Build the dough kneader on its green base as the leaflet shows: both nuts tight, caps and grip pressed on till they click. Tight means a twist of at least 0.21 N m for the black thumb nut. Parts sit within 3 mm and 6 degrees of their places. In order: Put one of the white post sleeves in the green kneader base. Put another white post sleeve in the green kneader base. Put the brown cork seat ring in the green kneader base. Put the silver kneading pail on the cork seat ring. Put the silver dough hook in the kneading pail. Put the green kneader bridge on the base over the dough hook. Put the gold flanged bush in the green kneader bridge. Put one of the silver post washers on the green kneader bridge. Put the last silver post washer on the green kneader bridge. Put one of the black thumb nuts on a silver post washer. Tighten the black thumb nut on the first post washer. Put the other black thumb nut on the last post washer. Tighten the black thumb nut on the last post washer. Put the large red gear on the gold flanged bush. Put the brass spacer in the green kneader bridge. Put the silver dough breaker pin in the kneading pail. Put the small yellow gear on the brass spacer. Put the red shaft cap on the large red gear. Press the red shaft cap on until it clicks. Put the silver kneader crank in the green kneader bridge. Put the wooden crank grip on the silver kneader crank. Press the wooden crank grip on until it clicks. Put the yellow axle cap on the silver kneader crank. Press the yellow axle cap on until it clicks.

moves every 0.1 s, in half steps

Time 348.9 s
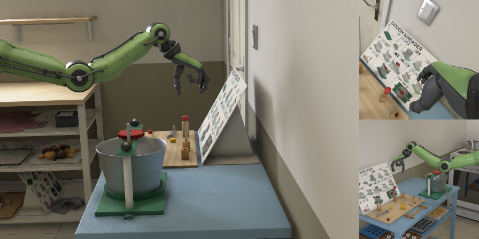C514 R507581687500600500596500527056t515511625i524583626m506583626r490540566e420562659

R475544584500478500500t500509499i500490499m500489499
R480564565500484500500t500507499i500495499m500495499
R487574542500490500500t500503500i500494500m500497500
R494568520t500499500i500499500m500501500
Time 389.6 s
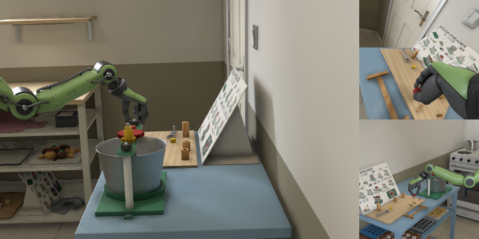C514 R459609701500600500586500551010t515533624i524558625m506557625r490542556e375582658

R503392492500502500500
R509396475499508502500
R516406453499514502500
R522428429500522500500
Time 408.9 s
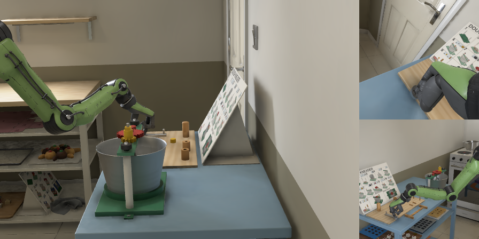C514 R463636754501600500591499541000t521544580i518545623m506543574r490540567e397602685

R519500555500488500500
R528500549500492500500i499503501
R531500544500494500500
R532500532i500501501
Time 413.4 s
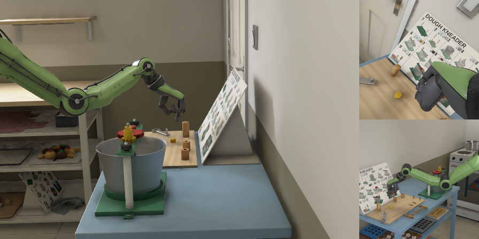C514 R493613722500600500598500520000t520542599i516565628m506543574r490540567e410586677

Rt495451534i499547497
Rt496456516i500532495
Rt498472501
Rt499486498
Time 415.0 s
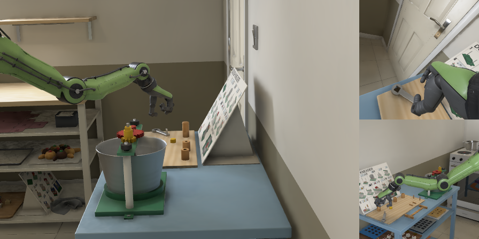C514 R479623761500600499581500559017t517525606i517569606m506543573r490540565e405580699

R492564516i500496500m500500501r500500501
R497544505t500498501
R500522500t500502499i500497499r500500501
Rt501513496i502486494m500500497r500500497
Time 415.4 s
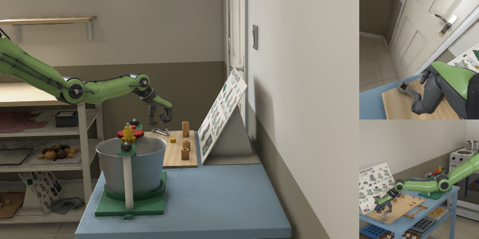C514 R479631763501600500580499560015t517525606i517567607m506543574r490540566e404580700

Rt500501500i500501500m500501500r500500499
Rr500500501
Rm500500502r500500502
Rt500497501
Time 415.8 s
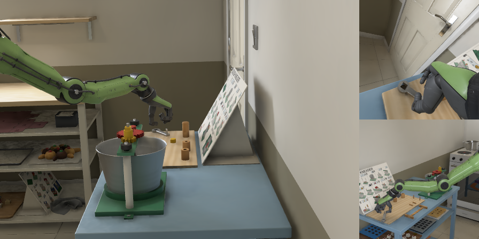C514 R478631763501600500580499560016t517525606i517569607m506543575r490540566e404580699

hold
hold
R500520500
R499538502
R499546502500500500500
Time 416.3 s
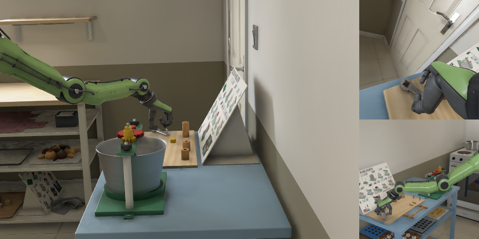C514 R478636763500600500580500560016t517525606i517569607m506543575r490540566e404580700

R499538502
R500524500
R500508500
hold
hold
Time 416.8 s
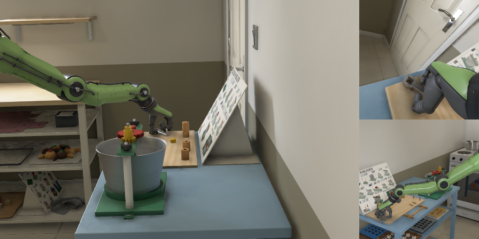C514 R478640763501600500580499560016t517525606i517569607m506543575r490540566e405579700

Rt500505500i500496500
hold
Ri500495500
Ri500496500
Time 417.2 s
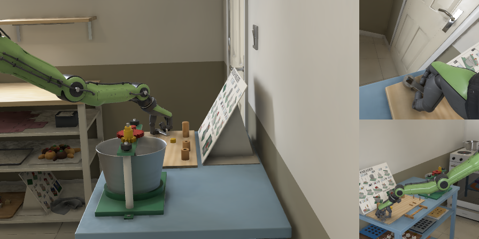C514 R478640763501600500580499560009t517530606i518565607m506543575r490540566e405579700

Ri500496500
Rt500501500i500496500
Rt500503500i500495500
Rt500498500
Rt500500499i500499500
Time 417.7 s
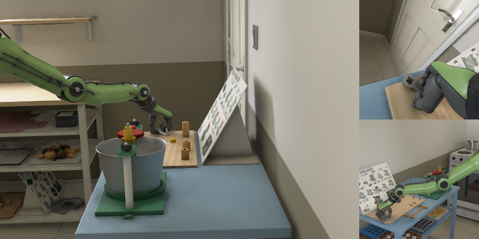C514 R478640763501600500580499560007t517530607i518561608m506543574r490540566e405579700

Rt501503498i501498498m500500498r500500498
Rt501507497i501496497m500500497r500500497
Rt501507497i501495497m500500497
Rt500507498i501493498m500500497r500500497
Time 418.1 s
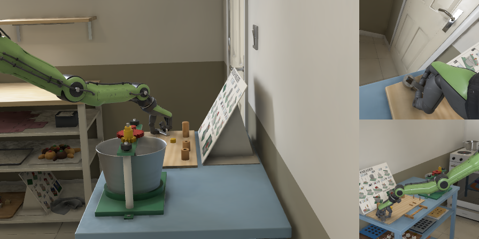C514 R478640763500600500580499560005t518532606i518561607m506543572r490540564e405579700

Rm500500497r500500497
Ri501493497m500500497
Rm500500497r500500497
hold
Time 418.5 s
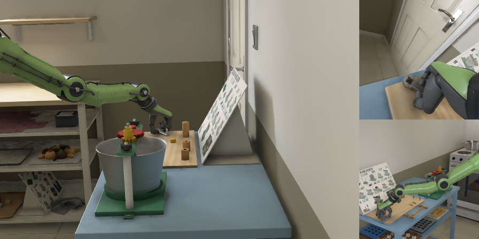C514 R478640763501600500580499560005t517532606i518561608m506543568r490540561e405579700

Rm500500497r500501497
R500502500
Rm500500497r500501498
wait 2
R500496500m500501499r500501499
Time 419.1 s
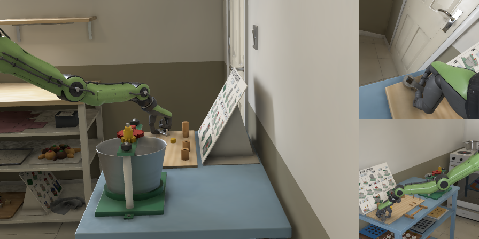C514 R478640763501600500580499560005t517532606i518561608m506543564r490541557e405579700

R500488500
R502478501
R500468500
R500450500
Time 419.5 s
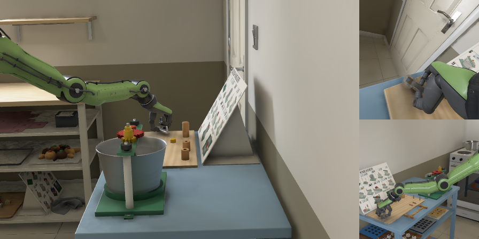C514 R478636763501600500580499560006t517532607i518561608m506544563r490542556e404580700

R500430500
R500406500
R497394501
R499388502
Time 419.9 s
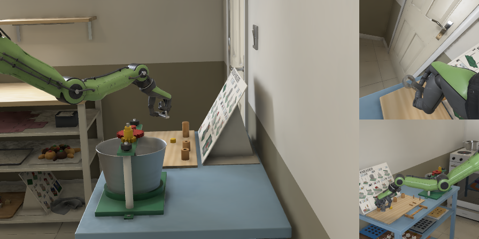C514 R478619763501600500580499560006t517532607i518561608m506544563r490542556e404580700

R499388502
R500388500
R500388500
R500390500
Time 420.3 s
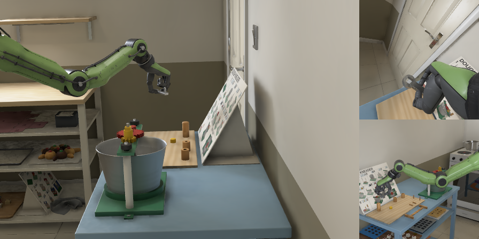C514 R478596763501600500580499560006t517532607i518561608m506544563r490542556e407573702

R500396500
R500416500
R499438502
R497468501
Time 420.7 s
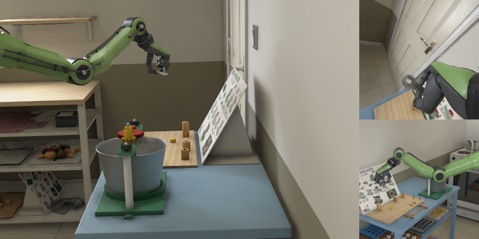C514 R478578763501600500580499560006t517532607i518561608m506544563r490542556e411564705

R498488499
R500500500
hold
B500500499
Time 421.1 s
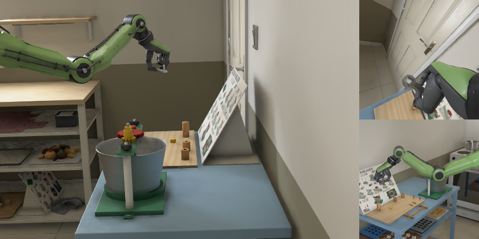C514 R478577763501600500580500560006t517532607i518561608m506544563r490542556e411563705

B499500494
B496500484
B493500471
R499496494 B491500459
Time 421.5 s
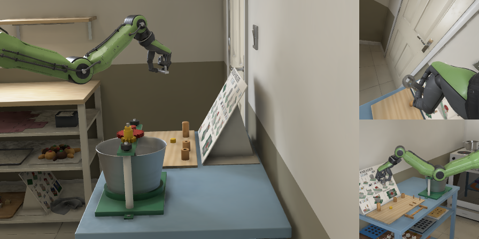C514 R481577755501600500583500556006t517532607i518561608m506544563r490542556e411563700

R499496494500502500500 B489501449
R499498497 B487501440
B484501432
R498498499 B483501427
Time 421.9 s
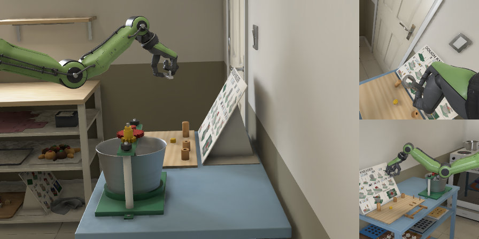C514 R487577721500600500591500541006t517532607i518561608m506544563r490542556e409563679

B482501422
R498498499 B482501420
R498498499 B482501419
B482501420
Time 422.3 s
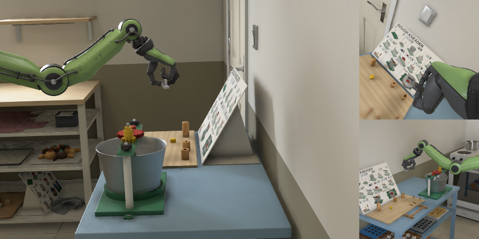C514 R486577674500600500598500519006t517532607i518561608m506544563r490542556e400563651

B482501423
B483501427
B485501434
B487501442
